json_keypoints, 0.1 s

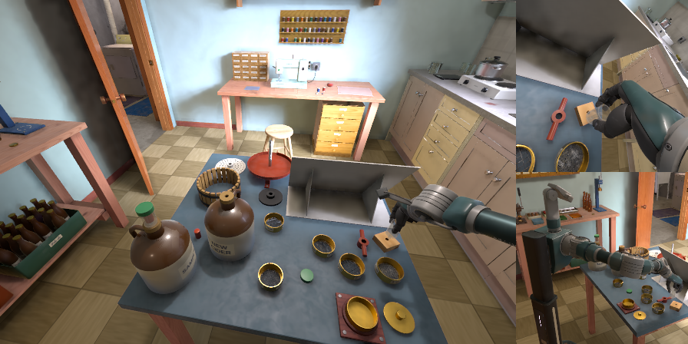R 389 -610 130, 1 1 -100, 64 -77 1, 24, tips 14 25 124, 24 63 126, 4 66 125, -10 42 56, -22 41 51. Base. Camera 131 -40 679, 75 -29 -60, -37 -93 -1
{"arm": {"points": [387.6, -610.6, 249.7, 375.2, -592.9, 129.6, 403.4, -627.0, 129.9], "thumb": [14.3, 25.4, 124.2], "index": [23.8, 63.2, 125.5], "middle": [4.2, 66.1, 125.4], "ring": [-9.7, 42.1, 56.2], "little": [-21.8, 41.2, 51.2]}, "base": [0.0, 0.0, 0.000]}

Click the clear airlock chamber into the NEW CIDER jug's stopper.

{"arm": {"points": [387.5, -610.9, 249.6, 379.7, -598.7, 129.5, 398.7, -621.6, 129.7], "thumb": [18.9, 65.4, 106.2], "index": [20.4, 41.9, 117.2], "middle": [4.9, 45.3, 116.0], "ring": [-9.8, 41.4, 56.4], "little": [-21.2, 40.4, 51.9]}, "base": [16.7, 38.6, -0.040]}
